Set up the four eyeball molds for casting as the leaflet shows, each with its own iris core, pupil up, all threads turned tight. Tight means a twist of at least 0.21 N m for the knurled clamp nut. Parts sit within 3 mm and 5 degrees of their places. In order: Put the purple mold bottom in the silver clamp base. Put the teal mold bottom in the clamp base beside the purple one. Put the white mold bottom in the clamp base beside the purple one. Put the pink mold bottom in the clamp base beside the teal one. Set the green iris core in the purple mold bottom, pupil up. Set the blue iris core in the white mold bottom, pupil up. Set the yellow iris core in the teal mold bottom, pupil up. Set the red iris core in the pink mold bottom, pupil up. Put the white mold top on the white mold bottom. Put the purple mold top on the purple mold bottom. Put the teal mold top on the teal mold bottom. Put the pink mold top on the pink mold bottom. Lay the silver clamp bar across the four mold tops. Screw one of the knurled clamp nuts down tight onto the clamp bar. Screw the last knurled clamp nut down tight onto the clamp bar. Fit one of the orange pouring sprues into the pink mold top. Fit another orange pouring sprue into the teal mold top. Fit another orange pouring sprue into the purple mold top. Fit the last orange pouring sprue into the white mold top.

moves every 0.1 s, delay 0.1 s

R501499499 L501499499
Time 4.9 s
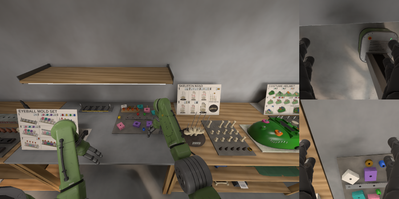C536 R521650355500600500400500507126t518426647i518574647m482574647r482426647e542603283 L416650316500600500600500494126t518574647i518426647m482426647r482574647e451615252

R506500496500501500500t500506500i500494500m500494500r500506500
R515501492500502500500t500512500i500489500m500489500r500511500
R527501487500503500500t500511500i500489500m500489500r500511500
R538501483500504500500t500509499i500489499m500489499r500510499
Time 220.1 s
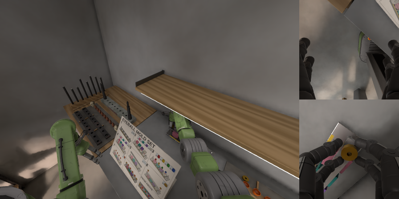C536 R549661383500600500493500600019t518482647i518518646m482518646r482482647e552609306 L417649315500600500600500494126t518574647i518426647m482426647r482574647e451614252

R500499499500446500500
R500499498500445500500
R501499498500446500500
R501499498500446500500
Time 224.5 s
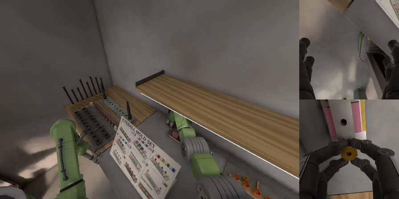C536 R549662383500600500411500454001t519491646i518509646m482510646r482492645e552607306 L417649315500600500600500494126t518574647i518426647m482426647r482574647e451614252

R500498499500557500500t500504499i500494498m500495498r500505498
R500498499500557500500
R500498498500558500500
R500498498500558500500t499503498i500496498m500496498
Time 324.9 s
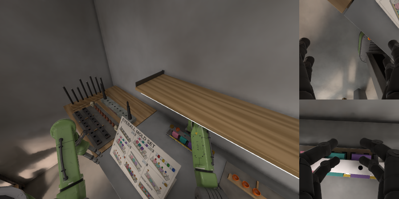C536 R585655362528588538577503437036t519474647i518526647m482526647r482474647e559624265 L417649316500600500600500494126t518574647i518426647m482426647r482574647e451614253

R528502477497518501500
R527501476497517501500
R527501475497517500500
R527500474497518499500
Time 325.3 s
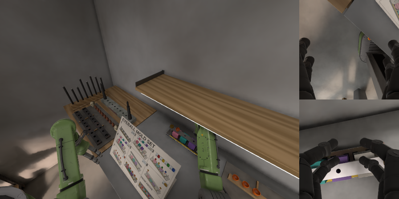C536 R596656352534590527559502419036t519474647i518526647m482526647r482474647e561624264 L417649316500600500600500494126t518574647i518426647m482426647r482574647e451614253

R526499473498518499500
R525499473498518499500
R524499472498518499500
R523500472498518499500
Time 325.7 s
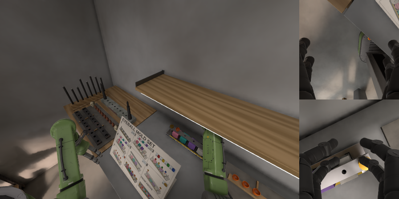C536 R607656342541590515536500407036t519474647i518526647m482526647r482474647e563624261 L417649316500600500600500494126t518574647i518426647m482426647r482574647e451614253

R523501471498518498500
R522501470499517498500
R521501469499517497500
R520502468499518497500
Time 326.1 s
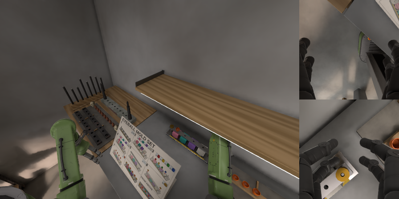C536 R617656329545589503512498401036t519474647i518526647m482526647r482474647e564624258 L417649316500600500600500494126t518574647i518426647m482426647r482574647e451614253

R519503468499518497500
R518503468499517496500
R517504468499517496500
R516505467499517496500
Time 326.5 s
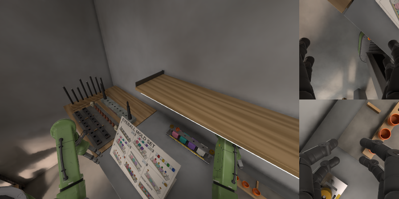C536 R625657316548587491487497401036t519474647i518526647m482526647r482474647e565625255 L416649316500600500600500494126t518574647i518426647m482426647r482574647e451614253

R515506467499517495500
R514505469499515495500
R511504474499513496500e499500493
R509503478499511497500e499499494
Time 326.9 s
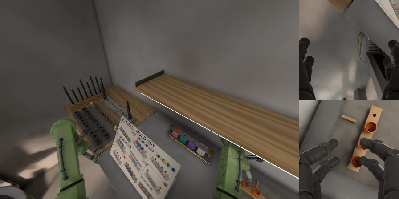C536 R631660303550584479464498407036t519474647i518526647m482526647r482474647e564626251 L417649316500600500600500494126t518574647i518426647m482426647r482574647e451614253

R507503481499509497500e499501495
R507504481499508497500e499503495
R506503484500508497500e499503496
R505502487500506497500e500502497
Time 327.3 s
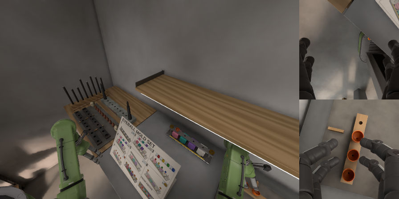C536 R635662295550582472452499412036t519474647i518526647m482526647r482474647e564627248 L417649316500600500600500494126t518574647i518426647m482426647r482574647e451615253

R503501492e500501499
R501499496e500500500
R500499499500501500500e500500501
Re501500501
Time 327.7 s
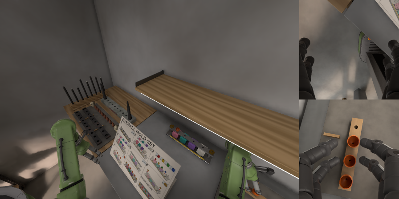C536 R636662292551581470449500414036t519474647i518526647m482526647r482474647e564627247 L417649316500600500600500494126t518574647i518426647m482426647r482574647e451615253

hold
hold
hold
R499499499
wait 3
R499507499
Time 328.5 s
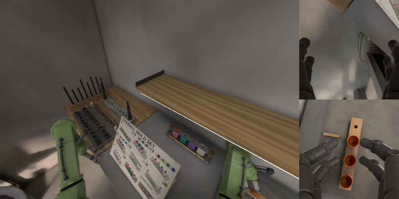C536 R636662292550581469448500415036t519474647i518526647m482526647r482474647e564627248 L417649316500600500600500494126t518574647i518426647m482426647r482574647e451614253

R499514499
R499516499
R500514499
R500508499
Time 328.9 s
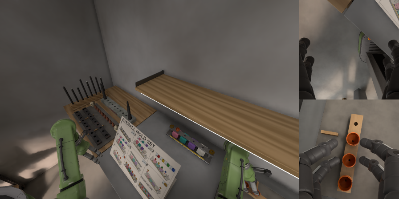C536 R635666292550581469448500415036t519474647i518526647m482526647r482474647e564629247 L417649316500600500600500494126t518574647i518426647m482426647r482574647e451614253

hold
hold
R500500499t500503500i500497500m500497500r500503500
Rt500505500i500495500m500495500r500505500
Rt500505500i500495500m500495500r500505500
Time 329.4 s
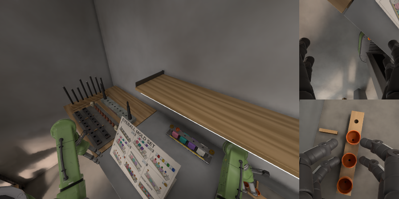C536 R635668292550581469448500415033t519476647i518525647m482525647r482475647e564630247 L417649316500600500600500494126t518574647i518426647m482426647r482574647e451614253

Rt500505500i500495500m500495500r500505500
Rt500503499i500495499m500496499r500505499
Rt500509497i500487496m500487496r500514496
Rt500514495i500480492m500479492r500521492
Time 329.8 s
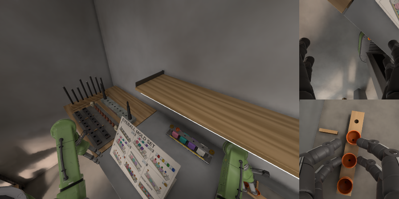C536 R635668292550581469448500415021t519481646i518519646m482520646r482480647e564630247 L417649316500600500600500494126t518574647i518426647m482426647r482574647e451614253

Rt500511496m500480492
Rt500494502i500508503m500499500r500501500
R500500499t500490504m500499501
hold
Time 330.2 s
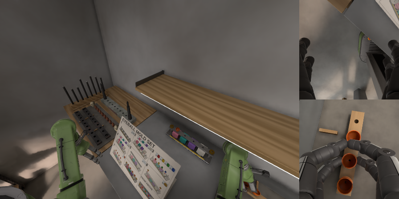C536 R635668292550581469448500415000t519490643i518506642m482519646r482481647e564630247 L417649316500600500600500494126t518574647i518426647m482426647r482574647e451614253

hold
R500499499m500497500
R500493499m500496499
R500486499r500503500
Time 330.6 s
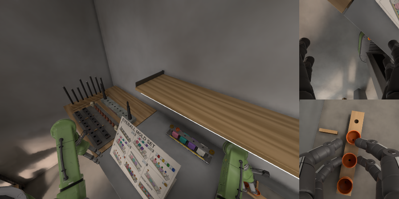C536 R635668292550581469448500415020t519482647i518518646m482521648r482480647e564630247 L417649316500600500600500494126t518574647i518426647m482426647r482574647e451614253

R500483499m500495498r500504499
R500485499
R500491499
R500496499m500495499r500505499
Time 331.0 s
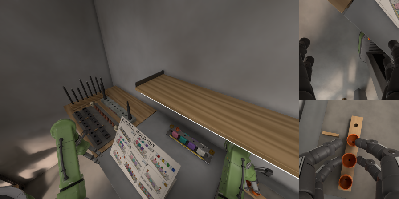C536 R635663292550581470448500414020t519482647i518518646m482520647r482480647e564628247 L417649316500600500600500494126t518574647i518426647m482426647r482574647e451614253

hold
Rr500506498
Rm500494498
R499499500500499500500
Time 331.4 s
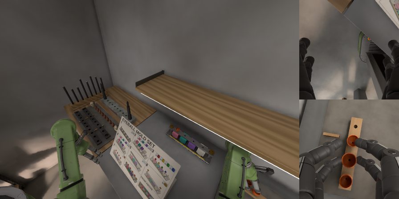C536 R635662292550581469448500415020t519482647i518518646m482520647r482480647e564627247 L417649316500600500600500494126t518574647i518426647m482426647r482574647e451614253

R496493505499497501500r500506498
R494487510499495502500r500507498
R492488514499493503500m500494498
R490491517498492503500m500493498
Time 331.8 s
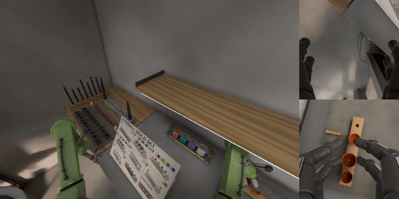C536 R634659295550581471451499413020t519482647i518518646m482519647r482480647e564626249 L416649316500600500600500494126t518574647i518426647m482426647r482574647e451614253

R487494520498490504500r500508498
R484494524499487504500
R480496526499485505500r500508497
R477496528499484505500m500492497
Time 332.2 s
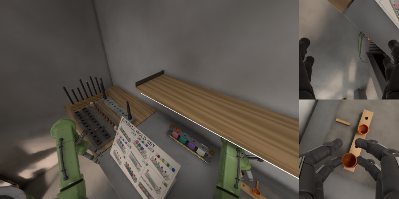C536 R629656303550583476465494407020t519482647i518518646m482519647r482480647e564624251 L416649316500600500600500494126t518574647i518426647m482426647r482574647e451614253

R474497527499483505500r500509497
R473497526499483505500
R472498525500483505500
R471498525500483504500
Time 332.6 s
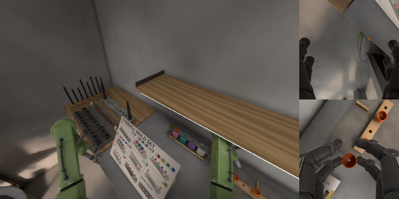C536 R618655315549586486489490401020t519482647i518518646m482519647r482481647e563622254 L417649316500600500600500494126t518574647i518426647m482426647r482574647e451614253

R471499524500483503500m500491497r500509497
R472500523501483503500
R472501522501483503500r500510497
R472501522501483502500
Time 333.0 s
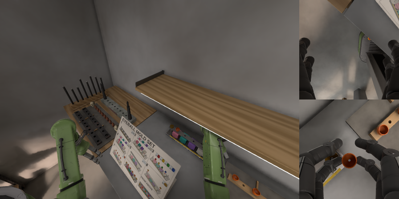C536 R605655327547588499517490402020t519482647i518518646m482519647r482481647e560622256 L417649316500600500600500494126t518574647i518426647m482426647r482574647e451614253

R472500522502483502500
R472499521503483502500m500490497
R473499521503483501500r500511497
R474499521503483500500
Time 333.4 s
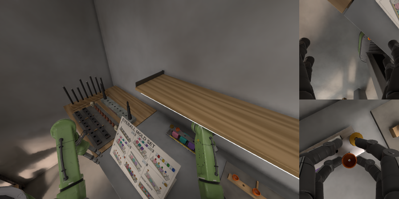C536 R594655336544589510537492408020t519482647i518518646m482519647r482481647e558623256 L417649316500600500600500494126t518574647i518426647m482426647r482574647e451614253

R475498521503483500500
R475497521504483500500
R475496521504483499500m500489497
R476495522504483498500
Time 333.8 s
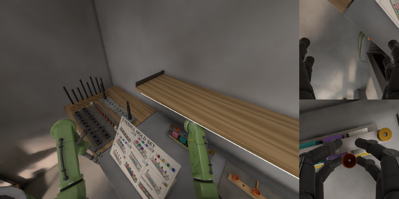C536 R583655345540588524559495419020t519482647i518518646m482519647r482481647e556624257 L417649316500600500600500494126t518574647i518426647m482426647r482574647e451614253

R480495523505484498500r500511496
R484496522505485498500r500512496
R489497520504487498500
R493497517504490498500m500488497
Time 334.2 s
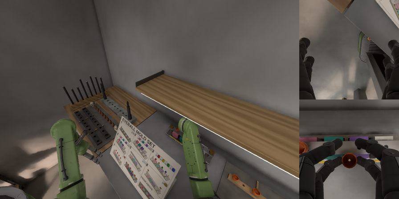C536 R574653355536585538576497435020t519482647i518518646m482519647r482481647e555625259 L417649316500600500600500494126t518574647i518426647m482426647r482574647e451614253

R496498516504491498500
R497499515503492497500
R498499513503493497500m500488496
R497500510503494497500
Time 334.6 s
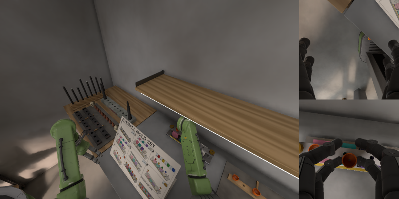C536 R572653363533582546584497445020t519482647i518518646m482519647r482481647e554626261 L417649316500600500600500494126t518574647i518426647m482426647r482574647e451614253

Rr500513496
R500499501m500487495
hold
hold
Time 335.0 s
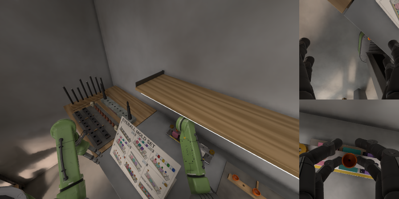C536 R571653366533580550586496450020t519482647i518518646m482519647r482481647e554626262 L417649316500600500600500494126t518574647i518426647m482426647r482574647e451614253

R500500499
Rr500514495
R500501499
R501504499m500487495
R502507499
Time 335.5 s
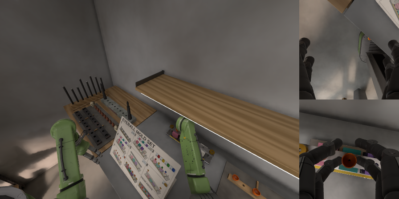C536 R571653366533580550586496450020t519482647i518518646m482519647r482481647e554627262 L417649316500600500600500494126t518574647i518426647m482426647r482574647e451614253

R502508499
R502508499500500501500
R501507498500500502500
R501506498501500502500r500515494
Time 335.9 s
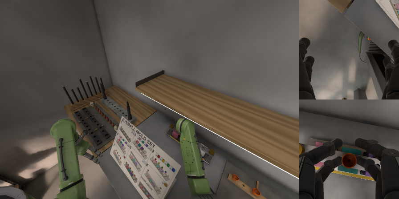C536 R571656366533581550586496449020t519482647i518518646m482519647r482481647e555628261 L417649316500600500600500494126t518574647i518426647m482426647r482574647e451614253

R502504498502500503500
R502503499
Rm500486495
R500500499
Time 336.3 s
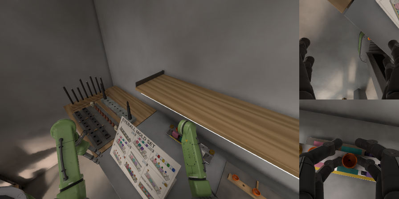C536 R572658366530581551586500449020t519482647i518518646m482519647r482481646e555629260 L417649316500600500600500494126t518574647i518426647m482426647r482574647e451614253

hold
Rm500485495
Rt500494500i500506501m500492496r500508496
Rt500493500i500507500m500494496r500506496
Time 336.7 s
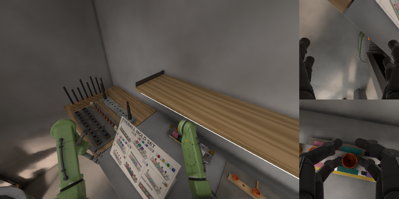C536 R572658366530581551586500449020t519482647i518518646m482519647r482481646e555629260 L417649316500600500600500494126t518574647i518426647m482426647r482574647e451614253

Rm500495496r500505496
Rm500495497r500504497
Rm500496498r500503498
Rm500497499r500502499
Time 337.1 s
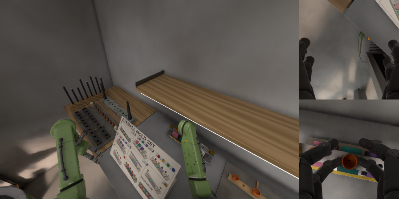C536 R572659366530581551586500449033t519475647i518524646m482520645r482480644e555629260 L417649316500600500600500494126t518574647i518426647m482426647r482574647e451614253

Rm500498499r500502500
Rm500499500r500501500
Rm500500501r500500501
Rm500501501r500500501
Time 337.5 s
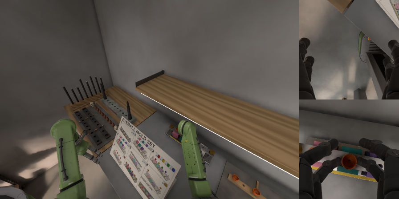C536 R572659366530581551586500449034t519475647i518525646m482520645r482479645e555629260 L417649316500600500600500494126t518574647i518426647m482426647r482574647e451614253

Rm500501501r500499501
Rm500502500r500498501
R500498499m500503501r500497501
Rm500503501r500497501
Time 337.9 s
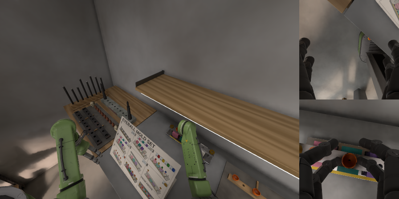C536 R572658366530581551586500449034t519475647i518525646m482522646r482477646e555629260 L417649316500600500600500494126t518574647i518426647m482426647r482574647e451614253

R501496499
R501493499
R500491499m500501500
R500490499
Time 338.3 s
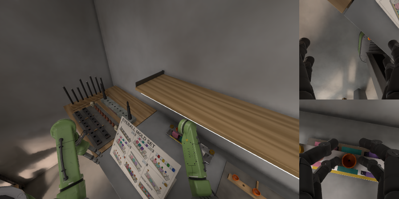C536 R572656366530581551586500449034t519475647i518525646m482524647r482476647e555628260 L417649316500600500600500494126t518574647i518426647m482426647r482574647e451614253

R502490497500501501500
R507490495499503502500
R513492490498506503500t500499500i500501500m500501500r500498500
R521496484498510504500
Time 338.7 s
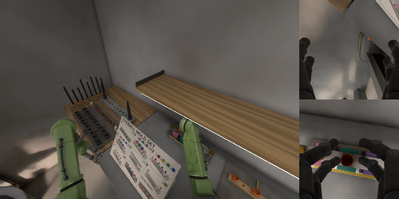C536 R574652364530582549584501446034t519475647i518525646m482525647r482475647e556626261 L417649316500600500600500494126t518574647i518426647m482426647r482574647e451614253

R527501478497513504500
R529503476496515504500
R530503475496516504500
R530503475497517504500
